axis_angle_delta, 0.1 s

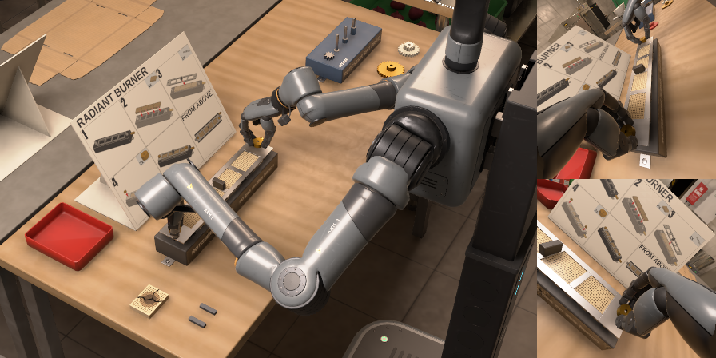R 519 -46 907, 1 1 -100, 100 6 1, 17, tips 17 28 123, 25 61 125, 6 63 124, -14 42 57. L 538 293 905, 0 0 -100, -50 86 0, 17, tips 18 -28 123, 25 -61 124, 6 -63 125, -14 -42 56. Camera -265 1338 2277, 35 -64 -69, -88 -48 0

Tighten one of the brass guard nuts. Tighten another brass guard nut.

right position: 0.2 -0.1 0.0; rotation: -0.02 0.01 -1.00 23.9; gripper: 0.3; thumb: 0.2 1.9 -0.6; index: -0.1 -0.9 -0.3; middle: 0.0 -0.9 -0.3; ring: 0.0 0.0 0.0
left position: 0.1 0.1 0.2; rotation: 0.00 0.00 -1.00 24.0; gripper: 0.3; thumb: -0.1 -1.6 -0.5; index: -0.1 0.7 -0.2; middle: 0.0 0.9 -0.3; ring: 0.0 0.0 0.0
